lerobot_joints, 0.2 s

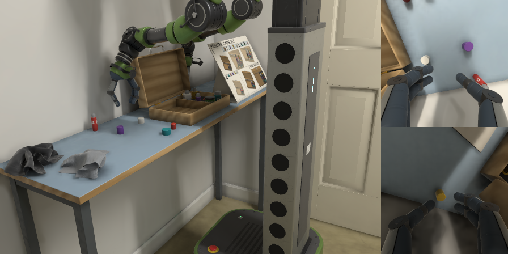R joints 5 8 66 -22 -52 -115, 526 -258 57, 0 24 -97, -56 81 20, 35, tips 0 -27 145, 12 26 146, -12 26 147. L joints -6 -2 84 -40 -76 -95, 458 249 102, 0 0 -100, 32 95 0, 43, tips 0 31 145, 12 -30 147, -12 -30 147. Torso joints 845. Base. Camera -477 1200 443, 53 -78 -33, -84 -54 -4
{"right_j1.pos": 4.8, "right_j2.pos": 7.6, "right_j3.pos": 66.3, "right_j4.pos": -22.5, "right_j5.pos": -52.0, "right_j6.pos": -115.4, "right_grip.pos": 28, "right_thumb_x.pos": 0.0, "right_thumb_y.pos": -26.7, "right_thumb_z.pos": 145.2, "right_index_x.pos": 11.5, "right_index_y.pos": 25.9, "right_index_z.pos": 146.4, "right_middle_x.pos": -11.5, "right_middle_y.pos": 25.8, "right_middle_z.pos": 146.5, "left_j1.pos": -6.2, "left_j2.pos": -2.3, "left_j3.pos": 84.4, "left_j4.pos": -40.1, "left_j5.pos": -76.1, "left_j6.pos": -94.5, "left_grip.pos": 34, "left_thumb_x.pos": 0.0, "left_thumb_y.pos": 30.7, "left_thumb_z.pos": 145.5, "left_index_x.pos": 11.5, "left_index_y.pos": -29.6, "left_index_z.pos": 146.7, "left_middle_x.pos": -11.5, "left_middle_y.pos": -29.8, "left_middle_z.pos": 146.9, "t1.pos": 844.9, "forward.pos": 0.0, "left.pos": 0.0, "turn_left.pos": 0.0}

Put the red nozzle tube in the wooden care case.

{"right_j1.pos": 4.8, "right_j2.pos": 7.6, "right_j3.pos": 66.3, "right_j4.pos": -22.5, "right_j5.pos": -52.1, "right_j6.pos": -115.4, "right_grip.pos": 28, "right_thumb_x.pos": 0.0, "right_thumb_y.pos": -26.2, "right_thumb_z.pos": 145.2, "right_index_x.pos": 11.5, "right_index_y.pos": 25.6, "right_index_z.pos": 146.4, "right_middle_x.pos": -11.5, "right_middle_y.pos": 25.2, "right_middle_z.pos": 146.4, "left_j1.pos": 1.3, "left_j2.pos": 3.6, "left_j3.pos": 77.7, "left_j4.pos": -40.5, "left_j5.pos": -72.3, "left_j6.pos": -97.1, "left_grip.pos": 34, "left_thumb_x.pos": 0.0, "left_thumb_y.pos": 30.5, "left_thumb_z.pos": 145.5, "left_index_x.pos": 11.5, "left_index_y.pos": -29.7, "left_index_z.pos": 146.8, "left_middle_x.pos": -11.5, "left_middle_y.pos": -29.3, "left_middle_z.pos": 146.8, "t1.pos": 844.9, "forward.pos": -0.1, "left.pos": -0.1, "turn_left.pos": 0.0}
